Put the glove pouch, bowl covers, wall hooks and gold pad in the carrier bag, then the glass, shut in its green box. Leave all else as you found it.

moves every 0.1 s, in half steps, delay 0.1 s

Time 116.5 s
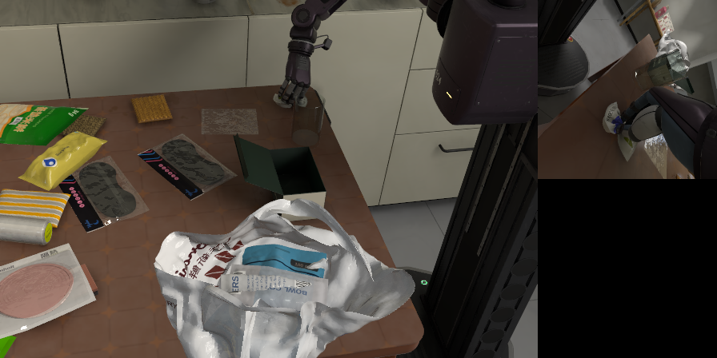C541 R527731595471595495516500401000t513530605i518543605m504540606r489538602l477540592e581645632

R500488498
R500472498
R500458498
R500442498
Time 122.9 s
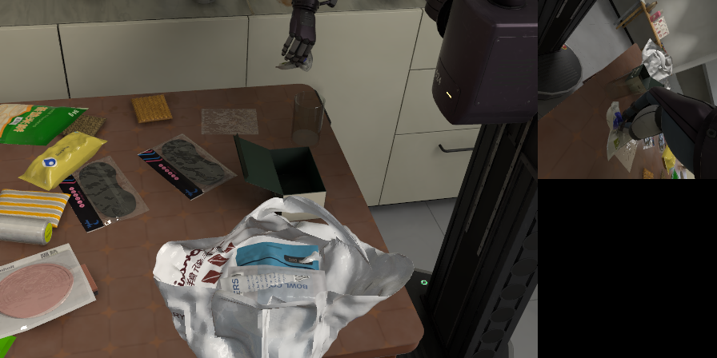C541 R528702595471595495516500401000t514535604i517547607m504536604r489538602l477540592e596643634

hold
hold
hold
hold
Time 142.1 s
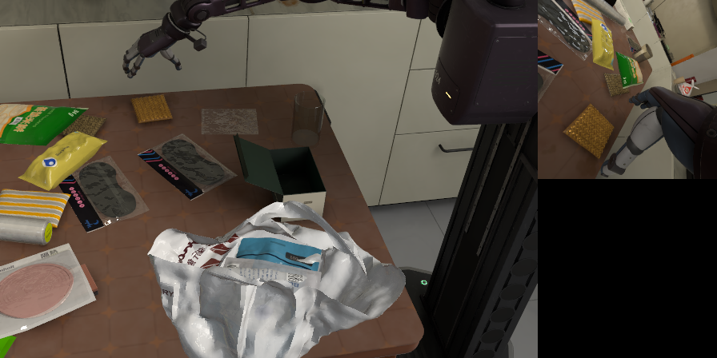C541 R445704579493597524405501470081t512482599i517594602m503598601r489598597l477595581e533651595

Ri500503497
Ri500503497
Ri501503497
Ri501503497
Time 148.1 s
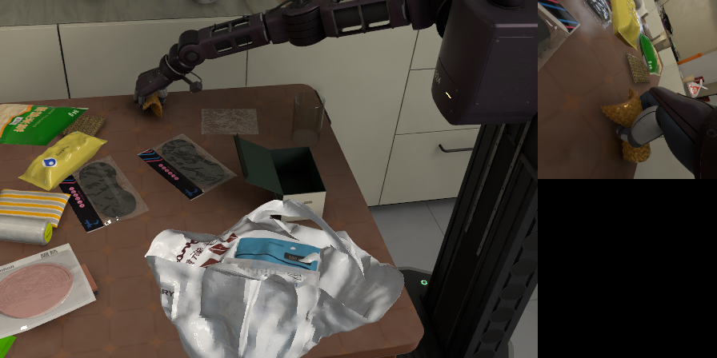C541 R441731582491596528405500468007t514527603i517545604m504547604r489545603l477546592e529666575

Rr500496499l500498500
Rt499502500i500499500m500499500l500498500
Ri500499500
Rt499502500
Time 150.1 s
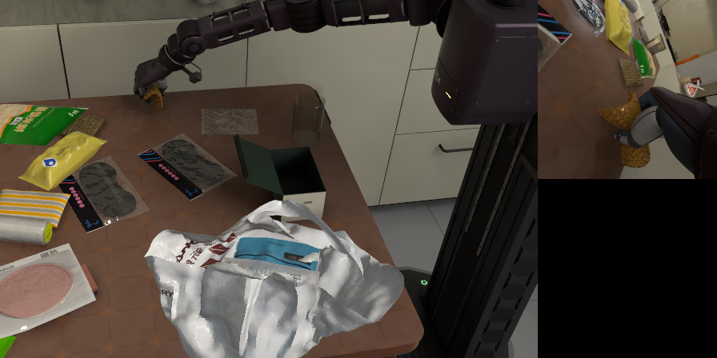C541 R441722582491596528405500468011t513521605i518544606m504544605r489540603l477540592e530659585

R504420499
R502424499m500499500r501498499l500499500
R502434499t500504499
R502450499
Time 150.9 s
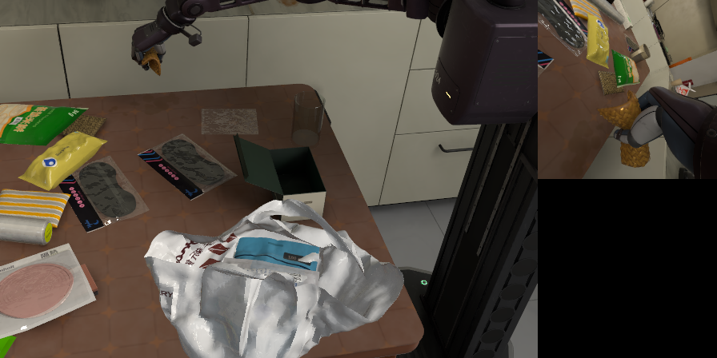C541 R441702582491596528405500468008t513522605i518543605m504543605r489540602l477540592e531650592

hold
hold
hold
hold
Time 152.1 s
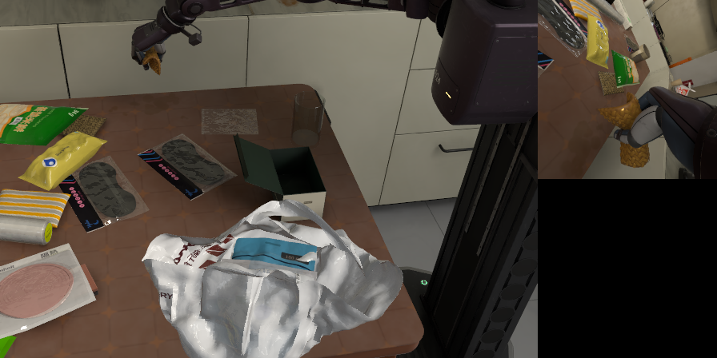C541 R441701582491596528405500468008t513522605i518543606m504543605r489540602l477540592e531649592

hold
hold
hold
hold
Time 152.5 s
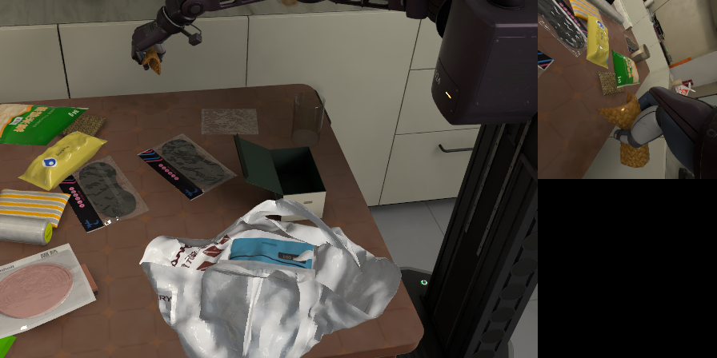C541 R441701582491596528405500468008t513522605i518543606m504543605r489540602l477540592e531649592

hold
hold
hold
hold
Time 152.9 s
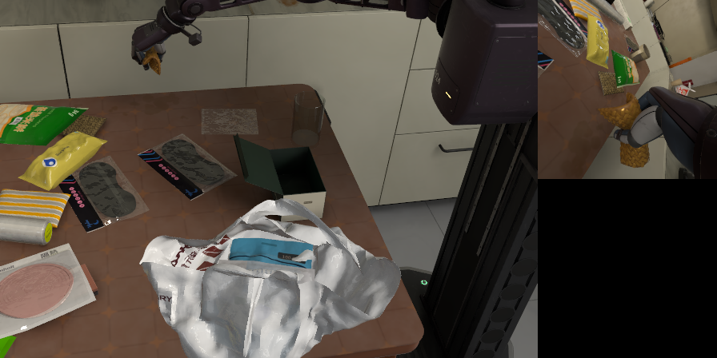C541 R441701582491596528405500468008t513522605i518543606m504543605r489540602l477540592e531649592

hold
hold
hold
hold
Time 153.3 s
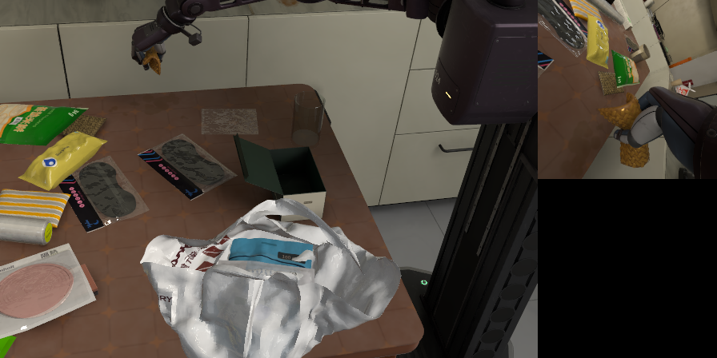C541 R441701582491596528405500468008t513522605i518543606m504543605r489540602l477540592e531649592

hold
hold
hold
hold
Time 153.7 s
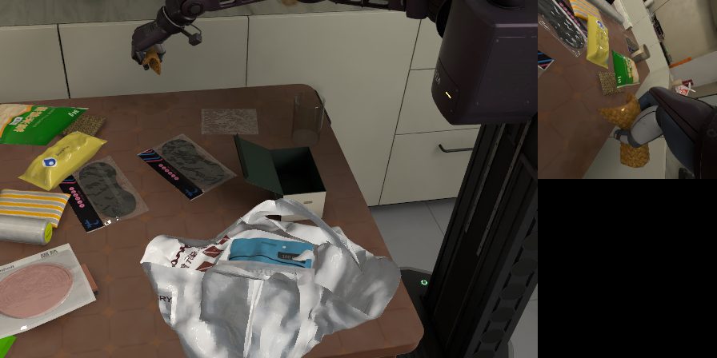C541 R441701582491596528405500468008t513522605i518543606m504543605r489540602l477540592e531649592

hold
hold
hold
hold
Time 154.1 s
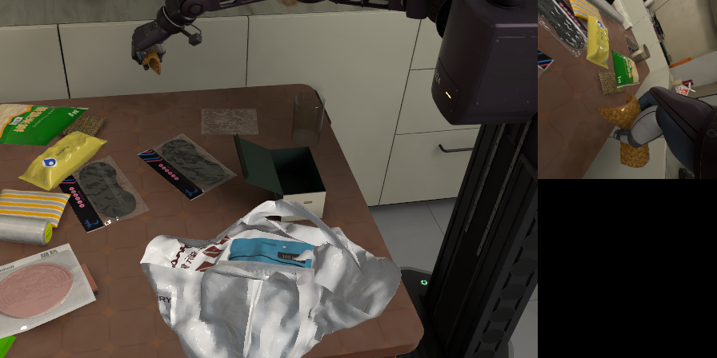C541 R441701582491596528405500468008t513522605i518543606m504543605r489540602l477540592e531649592

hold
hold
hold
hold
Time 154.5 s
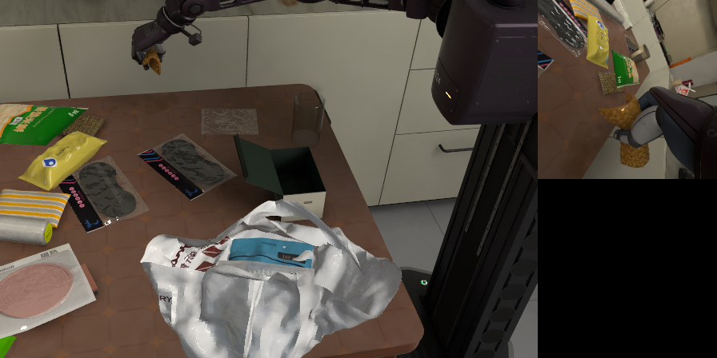C541 R441701582491596528405500468008t513522605i518543606m504543605r489540602l477540592e531649592

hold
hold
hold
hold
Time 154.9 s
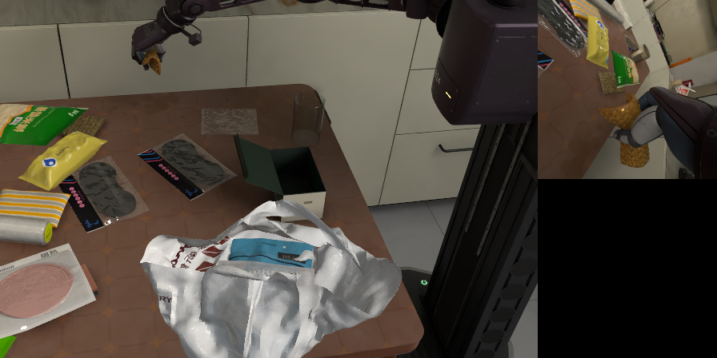C541 R441701582491596528405500468008t513522605i518543606m504543605r489540602l477540592e531649592

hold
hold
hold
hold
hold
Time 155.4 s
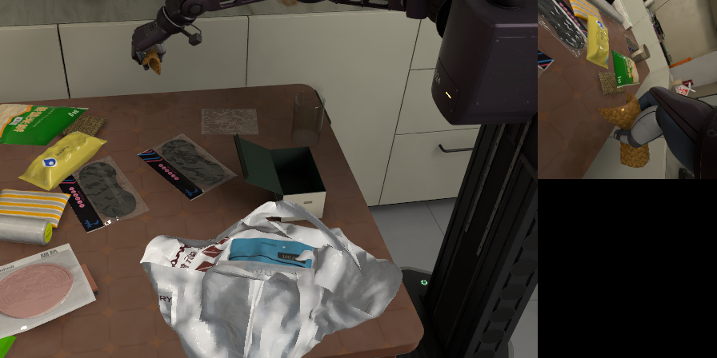C541 R441701582491596528405500468008t513522605i518543606m504543605r489540602l477540592e531649592

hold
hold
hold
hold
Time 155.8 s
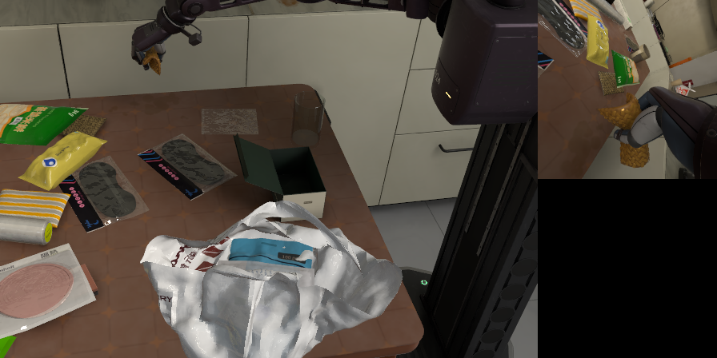C541 R441701582491596528405500468008t513522605i518543606m504543605r489540602l477540592e531649592

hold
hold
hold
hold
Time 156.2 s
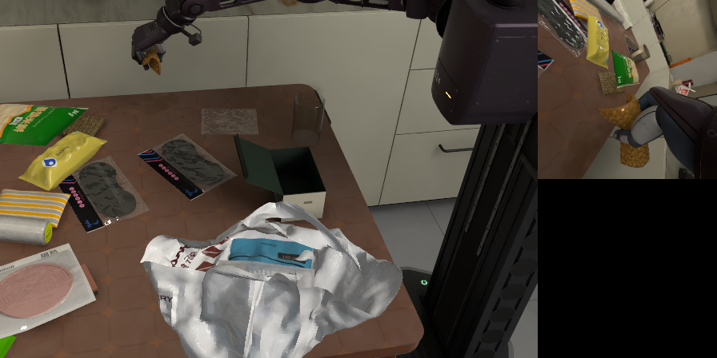C541 R441701582491596528405500468008t513522605i518543606m504543605r489540602l477540592e531649592

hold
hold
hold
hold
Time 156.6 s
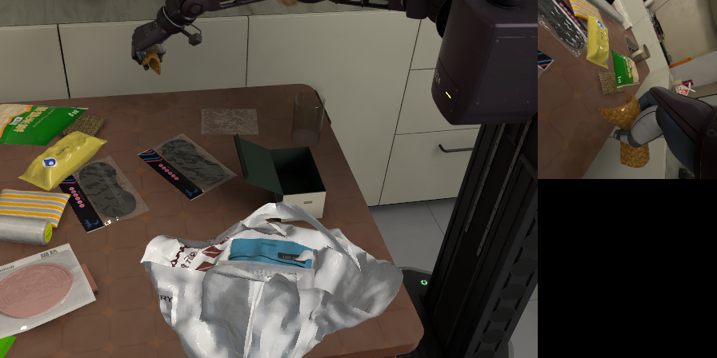C541 R441701582491596528405500468008t513522605i518543606m504543605r489540602l477540592e531649592

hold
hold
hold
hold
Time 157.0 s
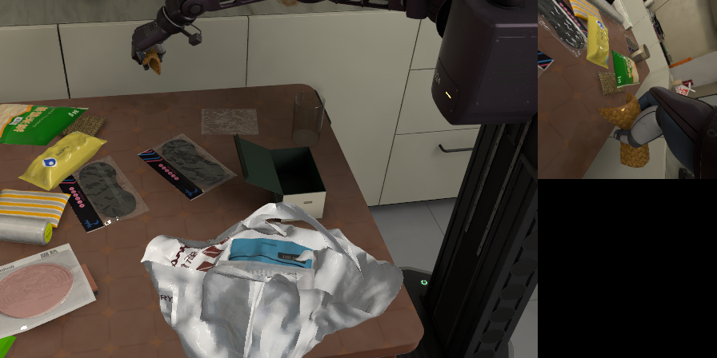C541 R441701582491596528405500468008t513522605i518543606m504543605r489540602l477540592e531649592

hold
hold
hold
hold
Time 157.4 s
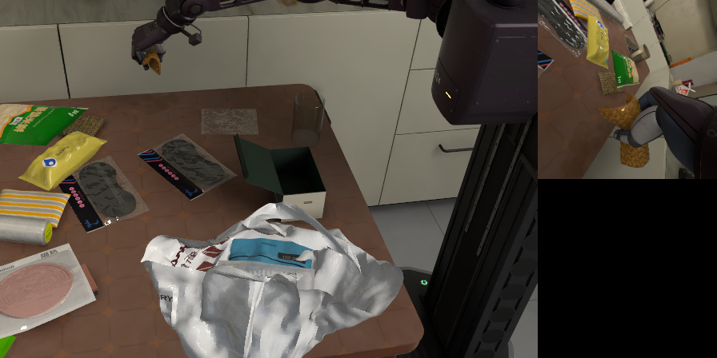C541 R441701582491596528405500468008t513522605i518543606m504543605r489540602l477540592e531649592

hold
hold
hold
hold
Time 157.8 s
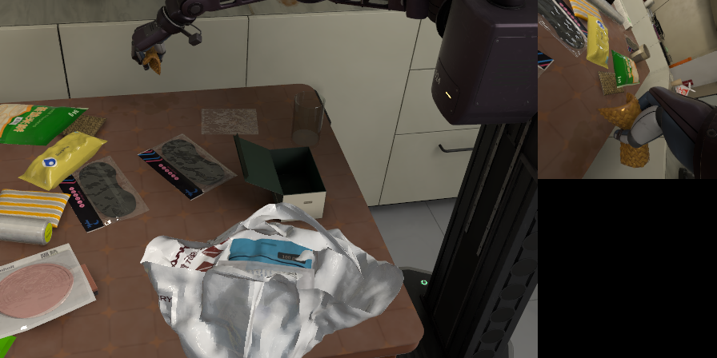C541 R441701582491596528405500468008t513522605i518543606m504543605r489540602l477540592e531649592

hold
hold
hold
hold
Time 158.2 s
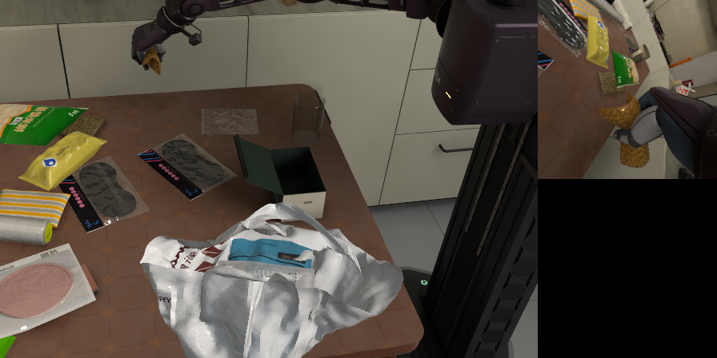C541 R441701582491596528405500468008t513522605i518543606m504543605r489540602l477540592e531649592

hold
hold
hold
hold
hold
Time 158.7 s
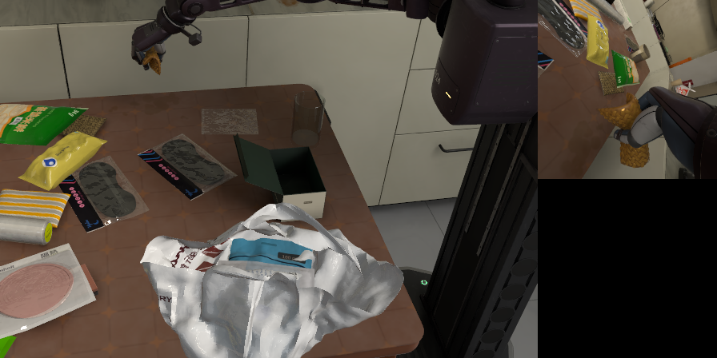C541 R441701582491596528405500468008t513522605i518543606m504543605r489540602l477540592e531649592

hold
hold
R507492489
R512484478500498500500
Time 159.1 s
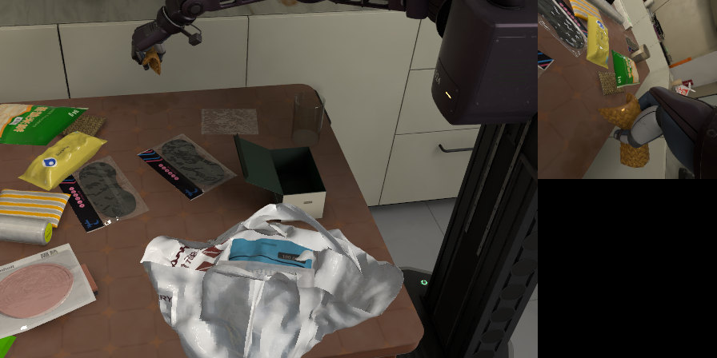C541 R441701582491596528405500468008t513522605i518543606m504543605r489540602l477540592e532649592

R521470458498494500500e506478516
R528458439498492500500
R537446419496490499500
R543442404496490499500
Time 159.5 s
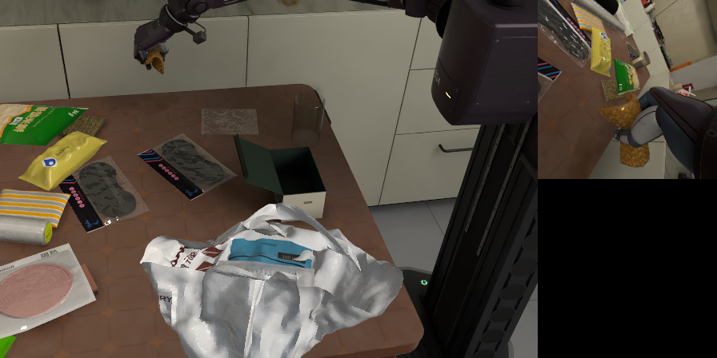C541 R445695573490596527407500464008t513522605i518543606m504543605r489540602l477540592e533645595

R548446391494486499500
R550454383492482498500
R555464374493478496500e490480483
R558472368491476496500e486482474
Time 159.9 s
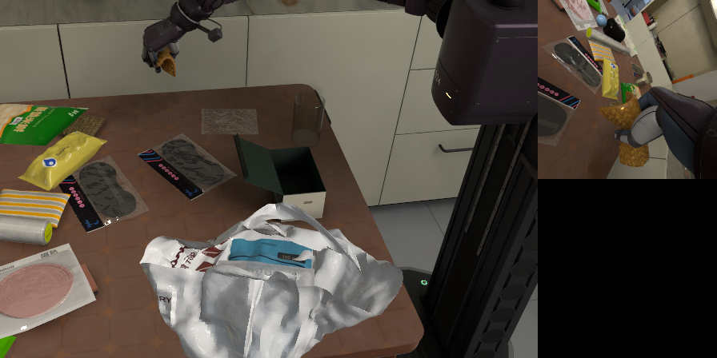C541 R454686551488597522411499455008t513522605i518543606m504543605r489540602l477540592e532641594

R559476364491476496500
R559478364490476498500
R559480366490476498500
R559482366490474498500
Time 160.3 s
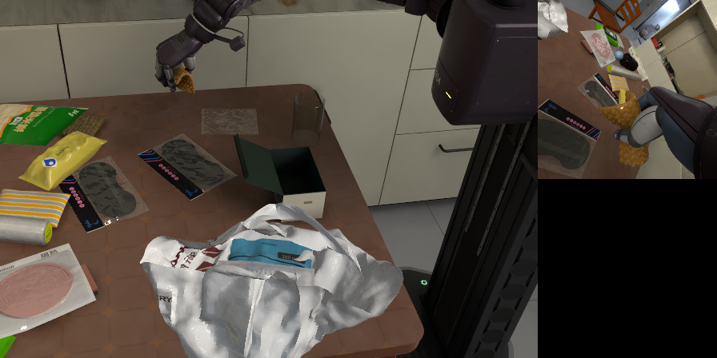C541 R465681525487598514419497441008t513522605i518543606m504543605r489540602l477540592e528639586

R558488368490476498500e480496441
R556490370490476498500e481494435
R556494370492478498500
R555498372492478498500
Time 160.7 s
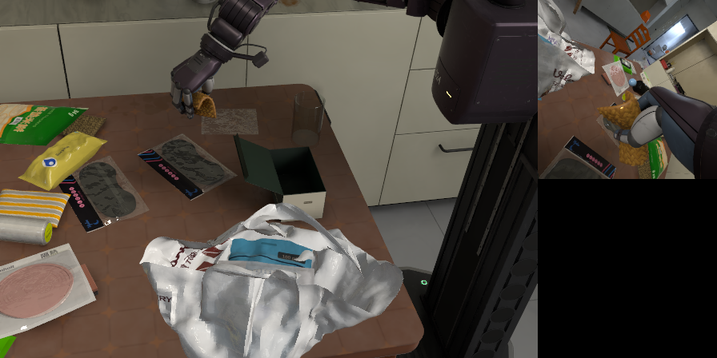C541 R475679499487599506430495429008t513522605i518543606m504543605r489540602l477540592e524639573

R555498372492478498500
R555498374490478498500
R555498374490478498500e495502412
R557500372492478498500
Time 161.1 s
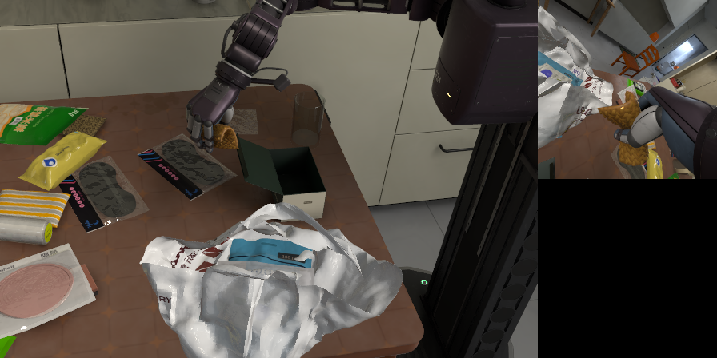C541 R486679474488599498441492420008t513522605i518543606m504543605r489540602l477540592e522640556

R555500374492480498500
R554502376492480498500
R548514391492482498500
R542530409494484500500
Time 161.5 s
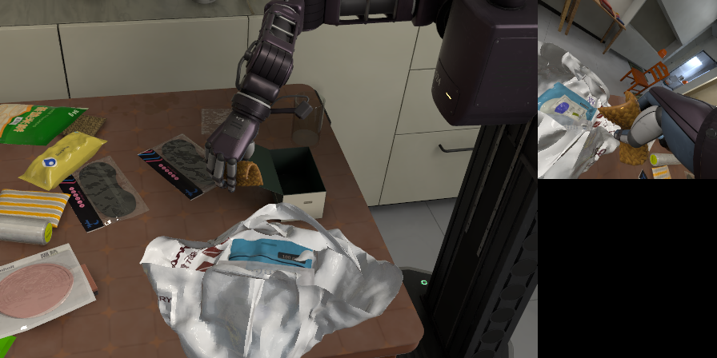C541 R496679449491599492452489413008t513522605i518543606m504543605r489540602l477540592e525642537

R531554434494490500500
R520572455496494501500e518542463
R510588476e515546475
R508594485e515548483
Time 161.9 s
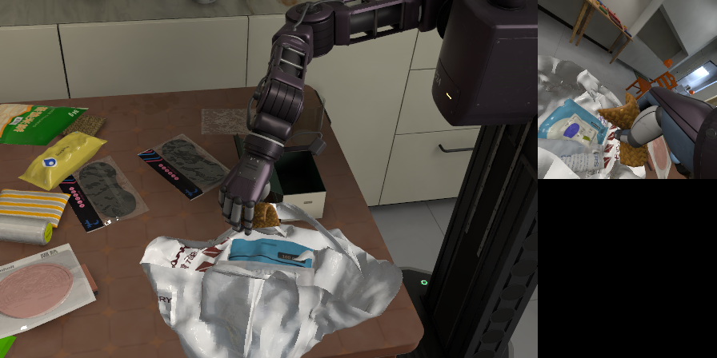C541 R501691436492599489458486410008t513522605i518543606m504543605r489540602l477540592e528650528

R506592493
R505582495
R503570497
R502560499500500500500
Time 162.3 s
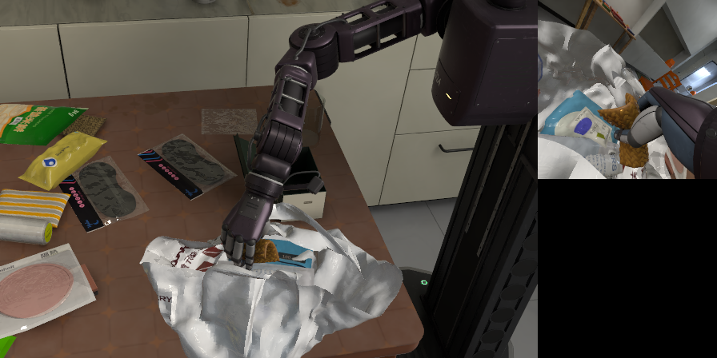C541 R502708435492599489458486410008t513522605i518543606m504543605r489540602l477540592e531660525

R502550499
R502540500
R502526500
R502518500
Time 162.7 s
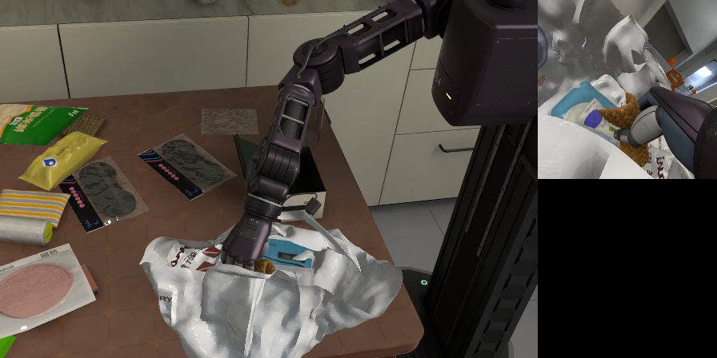C541 R502718435492599489458486410008t513522605i518543606m504543605r489540602l477540592e534664524

hold
hold
hold
hold
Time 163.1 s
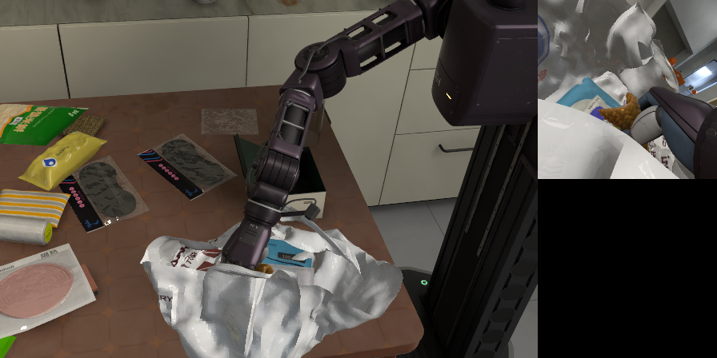C541 R502719435492599489458486410008t513522605i518543606m504543605r489540602l477540592e534665523

hold
hold
Rt499500500i500504501m499505502r499505502l498505501
Rt499484501i501524503m499525504r497526504l494523502
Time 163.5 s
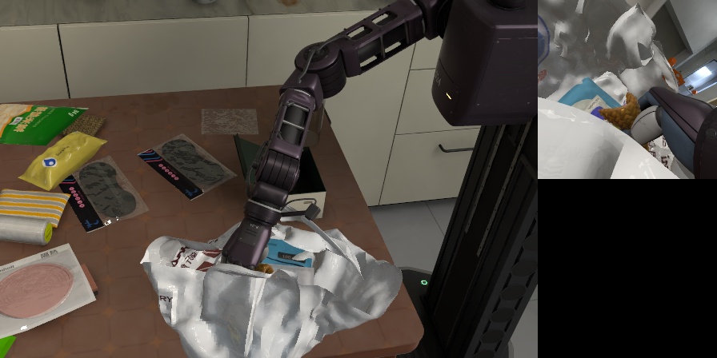C541 R502719435492599489458486410009t513522605i518543606m504543605r489540602l476540592e534665523

Rt499469498i500542498m500539501r498545500l497542496
Rt500470496i500539495m501542496r499540497l502539493
Rt500478494i499528492r503527494l504525492
Rt501489496i499517493m500513496r504516494l502511495
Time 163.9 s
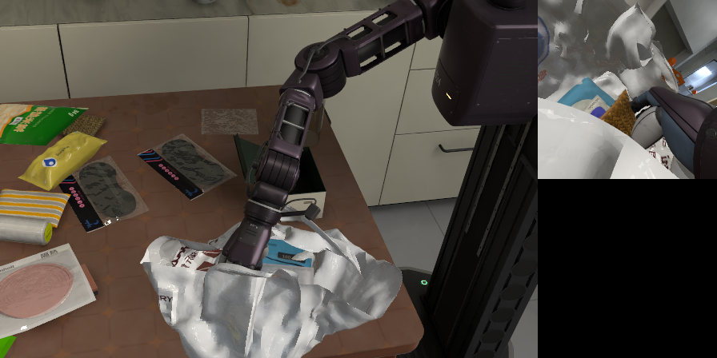C541 R502719435492599489458486410081t513490603i518583606m503586606r487585604l474582589e534665523

Rt500497499i500508497r502507497l502507496
Rt500502501i500502499r500501499
hold
hold
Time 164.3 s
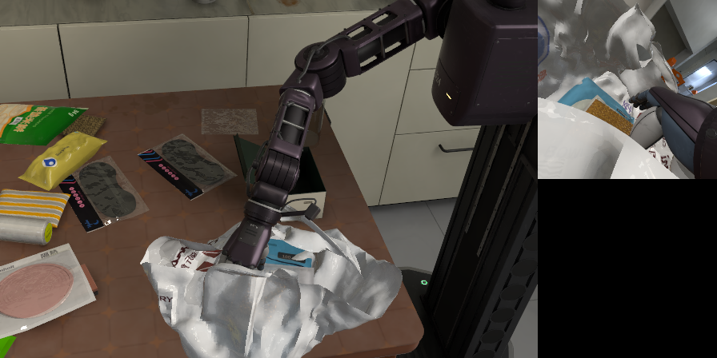C541 R502719435492599489458486410081t513485601i517593603m503593603r489594600l476591584e534665523

hold
hold
hold
R502500500
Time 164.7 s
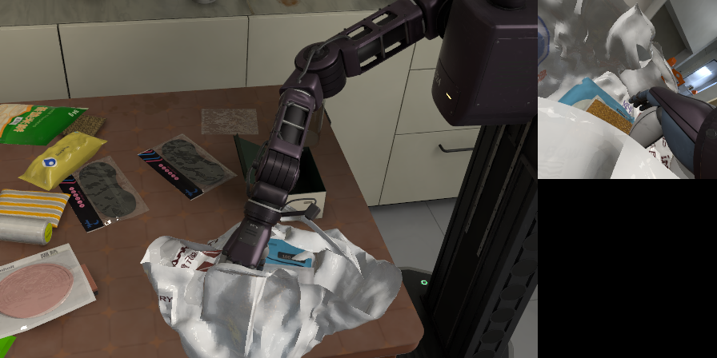C541 R502719435492599489458486410081t513486602i517592603m503593603r489594600l476591583e534665523

R500500500
hold
R502500500
hold
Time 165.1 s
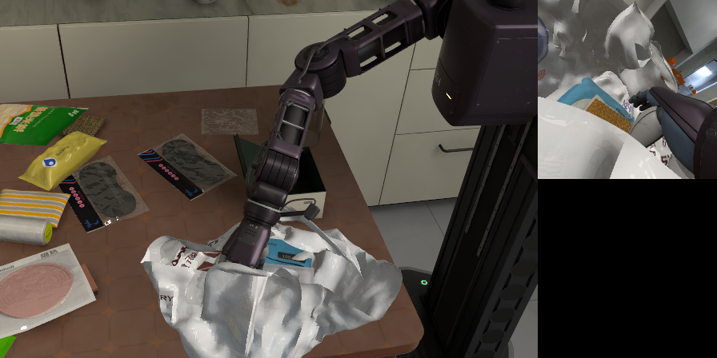C541 R502719435492599489458486410081t513486602i517592603m503593603r489594600l476591583e534665523

hold
hold
hold
hold
